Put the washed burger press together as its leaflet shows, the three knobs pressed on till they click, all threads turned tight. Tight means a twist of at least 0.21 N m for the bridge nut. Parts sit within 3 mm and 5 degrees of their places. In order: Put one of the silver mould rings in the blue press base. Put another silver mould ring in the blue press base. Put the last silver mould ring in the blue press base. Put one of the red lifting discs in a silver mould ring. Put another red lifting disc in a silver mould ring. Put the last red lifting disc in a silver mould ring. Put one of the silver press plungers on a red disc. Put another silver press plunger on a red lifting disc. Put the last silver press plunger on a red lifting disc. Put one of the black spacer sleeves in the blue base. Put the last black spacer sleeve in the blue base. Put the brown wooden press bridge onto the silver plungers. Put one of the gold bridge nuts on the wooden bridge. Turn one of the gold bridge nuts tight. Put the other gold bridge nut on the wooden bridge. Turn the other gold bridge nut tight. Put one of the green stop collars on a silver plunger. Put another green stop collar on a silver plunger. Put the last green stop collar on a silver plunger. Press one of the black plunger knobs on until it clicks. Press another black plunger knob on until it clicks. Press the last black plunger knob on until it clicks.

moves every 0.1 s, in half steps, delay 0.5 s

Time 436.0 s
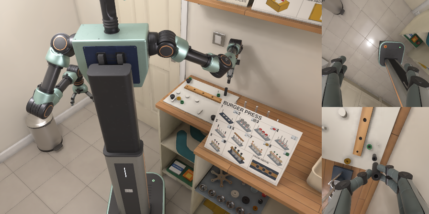C541 R608757618501600502528498596009t500486645i512512646m488512646e573689546 L375768571500600500600500498126t500575645i512426647m488426647e350710495

B494465432
B495468436
B495471441
B496477452
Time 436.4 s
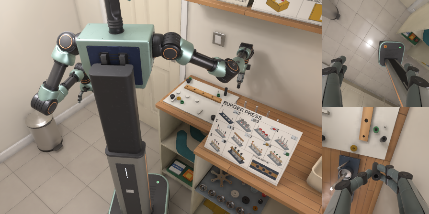C541 R624756599501600502538497593009t500486645i512512646m488512646e583689530 L388768577500600500599500487126t500575645i512426647m488426647e356710504

B497485468
B499492483
hold
hold
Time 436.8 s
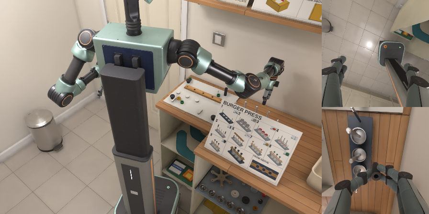C541 R654758557501600502556498583009t500486645i512512646m488512646e597689499 L417767583500600500595500468126t500575645i512426647m488426647e370710519

R496496501
hold
hold
hold
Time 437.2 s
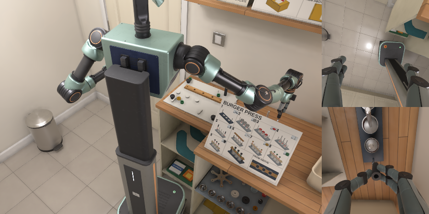C541 R664757533501600502564497577009t500486645i512512646m488512646e602689481 L432767584500600500591501458126t500575645i512426647m488426647e378710526

hold
hold
hold
R494498493500496500500
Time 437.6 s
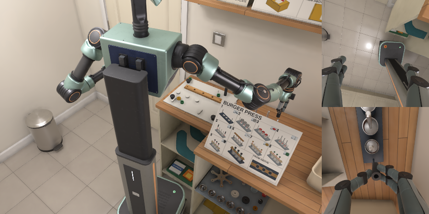C541 R663757534502600502564498577009t500486645i512512646m488512646e602689482 L431768585500600500591500458126t500575645i512426647m488426647e378710525

R493502485500494500500
R494504487500496500500
R496502494
R496506499
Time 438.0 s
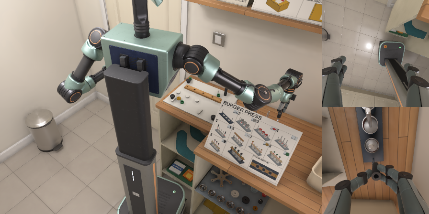C541 R664757534501600502564498577009t500486645i512512646m488512646e602689482 L431768584500600500591500458126t500575645i512426647m488426647e378710525

R498510499
R497512501
R498512499
hold
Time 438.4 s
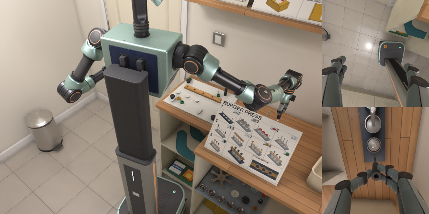C541 R663758532501600502562498579009t500486645i512512646m488512646e602688480 L431768584500600500591500458126t500575645i512426647m488426647e378710525

hold
hold
R496520500
R496546500
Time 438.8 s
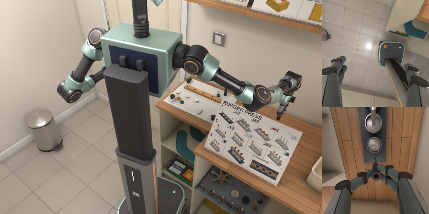C541 R663760532501600502562498579009t500486645i512512646m488512646e601690481 L431768585500600500591500458126t500575645i512426647m488426647e378710525

R496566500
R498574499
R496564500
R496546500t500505498i500495498m500495498
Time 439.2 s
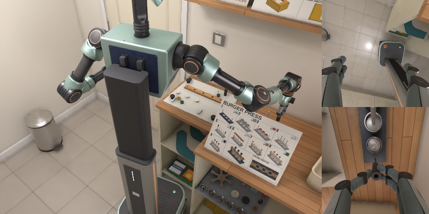C541 R663761532501600502562498579009t500486645i512512646m488512646e601690481 L431768584500600500591500458126t500575645i512426647m488426647e378710525

R496522500t500502499i500498499m500498499
R496504500t500499500i500501500m500501500
Rt500498500i500503500m500502500
Rt500497500i500504500m500503500
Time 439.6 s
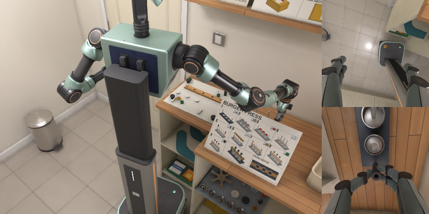C541 R663775532501600502562498579009t500486645i512511646m488512646e598697488 L431768584500600500591500458126t500575645i512426647m488426647e378710525

Rt500496500i500505500m500504500
Rt500494500i500507500m500508500
R498494499t500496500m500506500
R499472497i500504500
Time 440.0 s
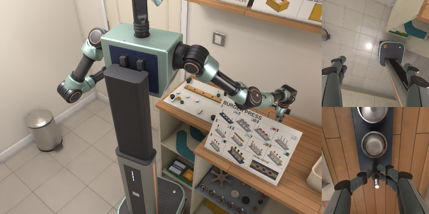C541 R663781532501600502562498579011t500485645i512512646m488513646e597699492 L431768584500600500591500458126t500575645i512426647m488426647e378710525

R498444499t500497500i500505500m500504500
R498420506
R496410516m500502500
R498430546
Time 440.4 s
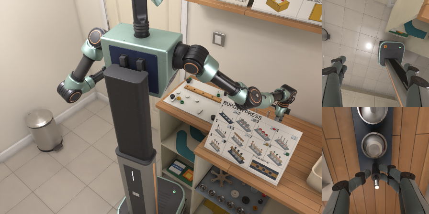C541 R663781532501600502562498579018t500481645i512516646m488516647e597699492 L431768584500600500591500458126t500575645i512426647m488426647e378710525

R498462580
R485486599
R467494601497500501500
R450498588
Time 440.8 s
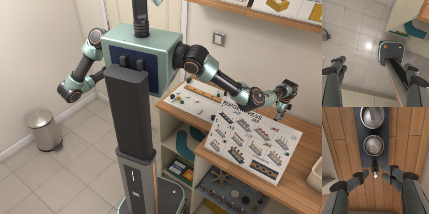C541 R663773532502600502562498579028t500477645i512522646m488522647e599696486 L431768585500600500591500458126t500575645i512426647m488426647e378710525

R438496582
R430496574
R427498571
R427500571
